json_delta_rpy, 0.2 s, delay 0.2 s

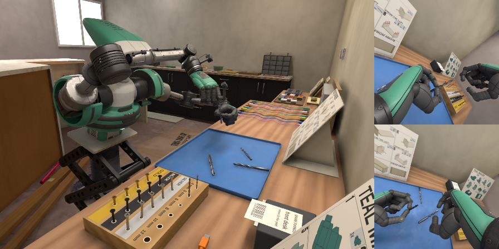R 524 57 215, 10 9 -99, 91 -40 6, 12, tips 17 28 106, 17 66 108, 6 43 74, -10 41 66, -21 39 60. L 545 115 162, -17 -98 -10, -98 17 0, 0, tips 18 -38 106, 19 -53 108, 6 -45 64, -10 -42 58, -22 -41 52. Base. Camera 862 -736 426, -46 83 -32, 87 49 4

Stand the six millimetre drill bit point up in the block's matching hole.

{"right": {"position": {"x": 1.8, "y": 6.9, "z": -1.7}, "rotation": {"roll": 0.0, "pitch": 0.3, "yaw": 0.0}}, "left": {"grip": 0.01}}
